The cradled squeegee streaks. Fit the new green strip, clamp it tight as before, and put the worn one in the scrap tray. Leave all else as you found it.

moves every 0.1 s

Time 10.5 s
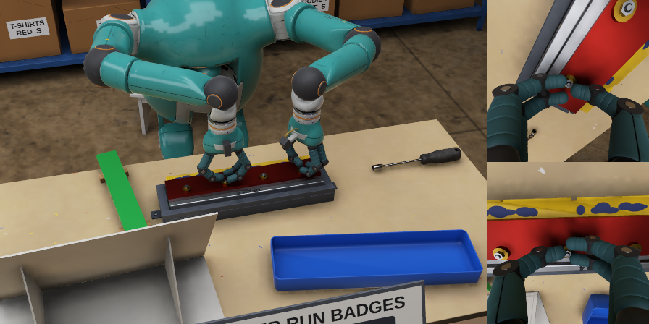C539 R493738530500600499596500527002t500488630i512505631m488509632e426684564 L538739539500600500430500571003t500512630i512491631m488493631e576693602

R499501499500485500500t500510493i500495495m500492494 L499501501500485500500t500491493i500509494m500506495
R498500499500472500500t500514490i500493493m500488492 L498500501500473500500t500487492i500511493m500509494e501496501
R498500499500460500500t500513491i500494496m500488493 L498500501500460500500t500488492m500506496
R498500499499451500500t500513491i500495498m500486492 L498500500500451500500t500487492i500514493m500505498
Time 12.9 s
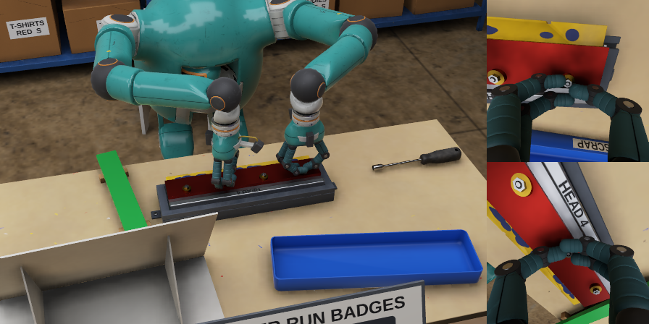C539 R495738528500600500475500403000t500490631i512499627m488511632e429692562 L537738537500600500597500525000t500510630i512489632m488501627e573686602

R499501500t500498500i500502500m500502500 Lt500502500i500498500m500498500
R500500500t500496500i500503500m500504500 L500500500t500504500i500496500m500497500
R500494500t500495500i500505500m500505500 L500495500t500505500i500495500m500495500
R500490500500502500500t500495499i500512502m500504499 L500490500500503500500t500505500i500495500m500488502
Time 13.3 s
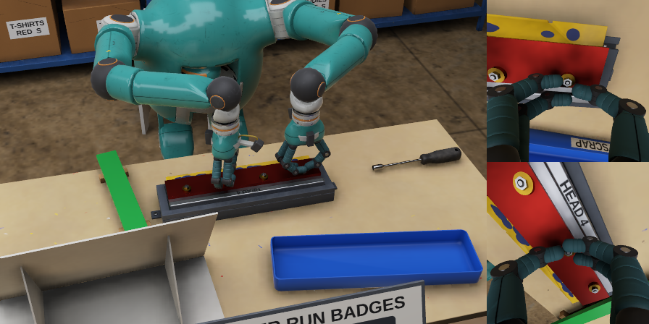C539 R494737528500600500476500403005t500487631i512502627m488514632e429692562 L537738537500600500597500526004t500514630i512486632m488498627e573686602

R498492499500512500500i500511503m500502499 L498491500500512500500i500498499m500488502e497492501
R497496499500524500500i500509502m500500499 L496496499500524500500i500500499m500490503e497496500
R495497498500537500500i500505502 L496498499500537500500t500500499
R494498498501547500500 L495498500500547500500
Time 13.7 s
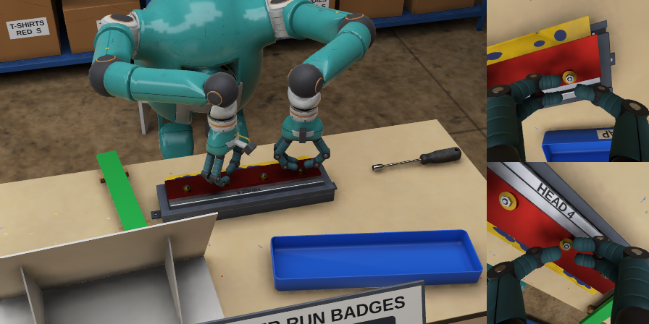C539 R493735527500600500444500417014t500483630i512514630m488516631e428690563 L536735537500600500600500491014t500517630i512484631m488486630e572684602

R493497498501551500500 L494496499500551500500
R493496498501552500500e495492501 L493496499500551500500
R492495497501552500500t500501500 L493496499500551500500
R491495496501552500500 L492496500500552500500
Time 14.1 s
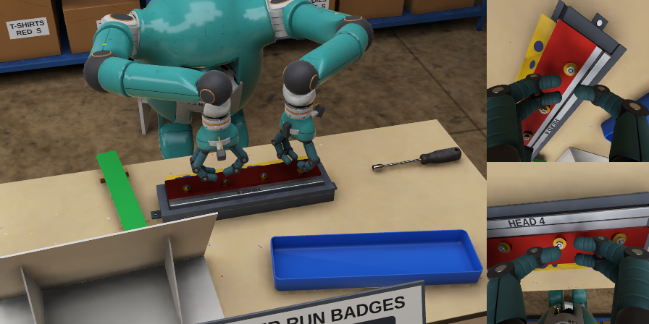C539 R490733526501600500402501480015t500483630i512515631m488515631e425687563 L533733536500600499566500424014t500516629i512484631m488485631e571685600

R489497496501551500500 L491496499501552500500
R488496496501551500500 L490495499501551500500
R487495496501552500500 L488496499500551500500
R487496496501552501500 L488497499500552500500
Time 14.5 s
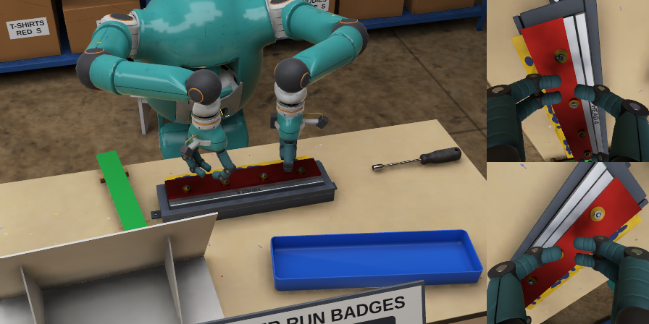C539 R484731524501600500422501563014t500484630i512515631m488515631e421686563 L528731536500600500484500401014t500516629i512484631m488485631e567686599

R486498495501552501500 L488498499500552500500
R487499495501551500500 L488498499500551500500
R488500495500551500500 L489500499500551500500
R488500496500552500500 L490501499500552500500
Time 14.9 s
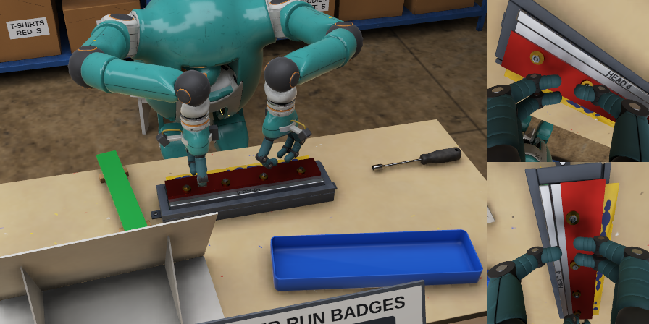C539 R479730522500600500479500598014t500484630i512515631m488515631e417684564 L523731535500600500425500434014t500516629i512484631m488485631e564687597

R489501497501552500500e492494502 L491501499500552500500
R490501497501552500500 L492501499500551500500
R492501497501551500500 L492501500500551500500
R493501497501551500500 L493501500501551500500
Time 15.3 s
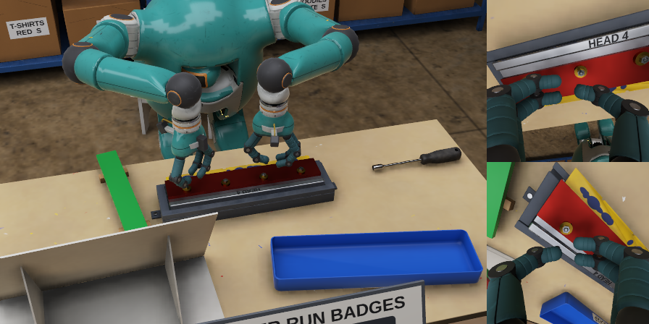C539 R474731521500600500562500579014t500484630i512515631m488515631e414682564 L519731535500600500401500515014t500516629i512484631m488485631e562688595

R494501498501552500500 L494501499501552500500
R494501498501549500500 L495501499500549501500
R495501498501535500500 L496501500500535501500
R497500499500520500500 L497501500500520500500
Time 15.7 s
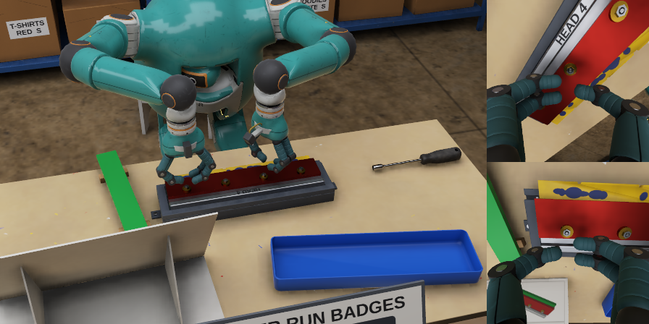C539 R472731520500600500596500529014t500484630i512515631m488515631e412682565 L517732535500600500428500569014t500516629i512484631m488485631e560690594

R499500500500509500500 L498500500500509500500
hold
hold
hold
R498507506 L499507498500500499500
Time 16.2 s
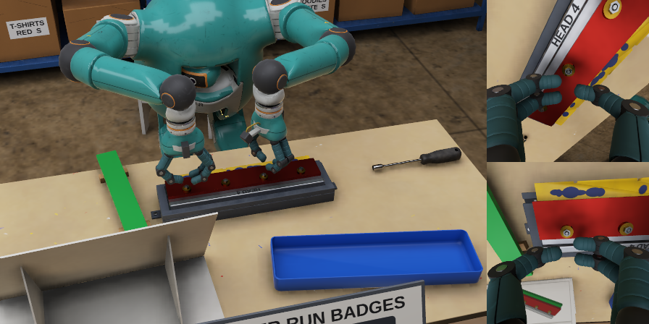C539 R472731520500600500597500524014t500484630i512515631m488515631e412681565 L517732535500600500431500573014t500516629i512484631m488485631e560690594

R496514512 L498513497500501499500
R496515511 L498515498
R498512506t500504500i500496500m500495500 L499512499t500495500i500505499m500504500e502502500
R500509503t500505500i500495500 L499509499t500494500m500505500
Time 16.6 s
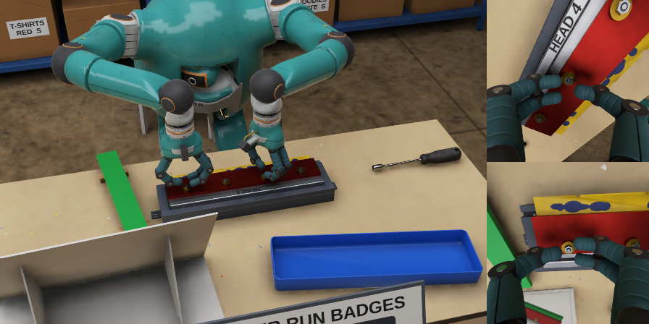C539 R471737524500600500597500524012t500485630i512514631m488514631e407683565 L516738534500600500432500573013t500515629i512485631m488486631e559692594

R500506501i500495500m500495500 L500505499i500505500m500505500
Rt500504500i500495500m500495500 L500503500500499500500t500499500i500505500m500505500
R500501499500499500500t500503500i500495500m500495500 Lt500502500i500505500m500505500
R500501499500498501500t500499500i500495500m500500499 L500501500500498500500i500505500m500505500
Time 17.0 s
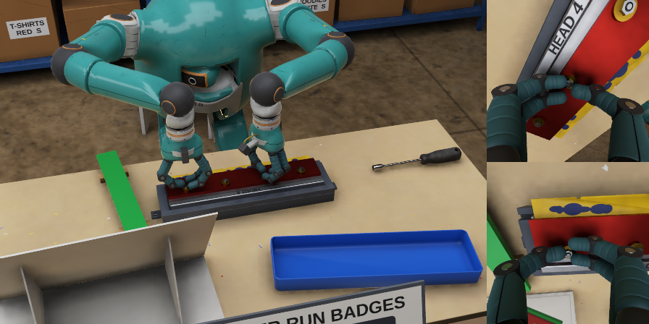C539 R471738524500600500597500525003t500489630i512508631m488510632e407684565 L516739534500600500431500573004t500513630i512491631m488492631e559692594

R500501500500495501500t500504497i500497498m500495497 L500501500500495500500t500497498i500502498m500501498
R499501500500485500500t500509493i500495495m500491494 L499501501500485500500t500492496i500505497m500503497
R498500499500473499500t500513491i500492494m500488493 L498500502500473500500t500487492i500508494m500506495
R498500499500460500500t500509493i500496497m500491495e499501500 L498500501500460500500i500510494m500506496
